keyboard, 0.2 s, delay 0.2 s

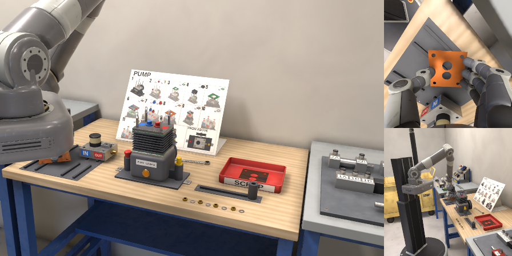R -464 541 1257, -1 100 1, -38 -1 92, 61, tips 0 -42 175, 30 42 178, 0 42 178, -30 42 178. Base. Camera 1354, 1 33 95, 100 -4 0

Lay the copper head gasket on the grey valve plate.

> d1 r17 x15 thumb 0 2 -1 index 0 -1 0 middle 0 -1 0 ring 0 -1 0
